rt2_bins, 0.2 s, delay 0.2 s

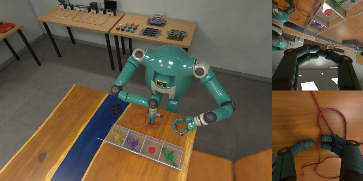R 314 -17 759, -1 2 -100, 100 -4 -1, 16, tips 0 -17 129, 12 16 130, -12 16 130. L 475 168 1014, 32 -79 -53, 88 45 -14, 0, tips 0 6 129, 12 -3 130, -12 -3 130. Base. Camera 1058 188 2017, -60 -28 -75, -37 93 -4

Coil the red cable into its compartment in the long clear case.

0 128 128 128 128 128 128 231 128 131 128 128 126 128 128 126 128 128 128 128 128 128 128 255 128 128 128 128 128 128 128 128 128 128 128 128
